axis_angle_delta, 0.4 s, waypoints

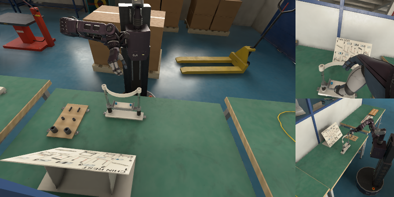R 464 -139 322, 26 43 -87, 86 -50 1, 50, tips 12 8 104, 20 70 105, 5 71 105, -8 34 55, -18 33 50. Base. Camera 1063 -144 741, -66 17 -73, 19 98 6

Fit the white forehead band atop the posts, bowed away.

position: -0.4 0.1 0.0; rotation: 0.40 0.47 -0.79 0.7; gripper: 5.0; thumb: 0.0 0.0 0.0; index: 0.0 0.0 0.0; middle: 0.0 0.0 0.0; ring: 0.0 0.0 0.0; little: 0.0 0.0 0.0
base: 0.0 0.0 0.0
